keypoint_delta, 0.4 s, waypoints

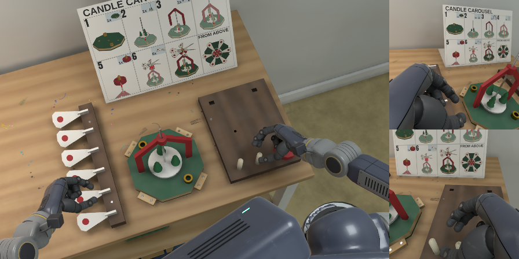R 164 1204 525, -64 76 -12, -18 0 98, 30, tips 15 24 125, 24 70 126, 7 69 126, -10 41 66, -21 40 59. L -252 1125 383, 65 70 28, 32 9 -94, 8, tips 15 -31 124, 16 -63 125, 6 -44 75, -10 -40 66, -21 -39 60. Base. Camera 1307, -1 90 44, 100 1 0

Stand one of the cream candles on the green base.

R538512505515518513526518524t500499500i500501500m500500500r500500500l500500499 L500500500501500496498500505t500500500i499500501m500500500r500500500l500500501 B500500500
